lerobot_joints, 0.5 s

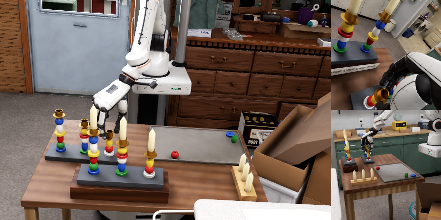R joints 13 24 108 -67 34 80, 653 -220 126, 1 -2 -100, 57 -82 3, 41, tips 21 35 177, 34 98 179, 8 98 178, -14 57 94, -30 55 84. Torso joints 536. Camera 1935 -219 874, -88 14 -45, 12 99 8
{"j1.pos": 13.2, "j2.pos": 24.1, "j3.pos": 108.5, "j4.pos": -66.5, "j5.pos": 34.3, "j6.pos": 80.2, "grip.pos": 30, "thumb_x.pos": 20.9, "thumb_y.pos": 35.4, "thumb_z.pos": 176.6, "index_x.pos": 34.0, "index_y.pos": 97.6, "index_z.pos": 178.6, "middle_x.pos": 8.4, "middle_y.pos": 97.9, "middle_z.pos": 178.3, "ring_x.pos": -13.8, "ring_y.pos": 57.3, "ring_z.pos": 93.9, "little_x.pos": -30.3, "little_y.pos": 55.5, "little_z.pos": 84.3, "t1.pos": 535.7}

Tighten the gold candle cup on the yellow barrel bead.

{"j1.pos": 13.2, "j2.pos": 24.2, "j3.pos": 108.5, "j4.pos": -66.9, "j5.pos": 34.2, "j6.pos": 80.7, "grip.pos": 17, "thumb_x.pos": 20.9, "thumb_y.pos": 45.6, "thumb_z.pos": 176.6, "index_x.pos": 34.0, "index_y.pos": 85.2, "index_z.pos": 178.0, "middle_x.pos": 9.0, "middle_y.pos": 86.6, "middle_z.pos": 177.8, "ring_x.pos": -13.8, "ring_y.pos": 57.8, "ring_z.pos": 93.5, "little_x.pos": -29.9, "little_y.pos": 55.5, "little_z.pos": 84.3, "t1.pos": 535.8}
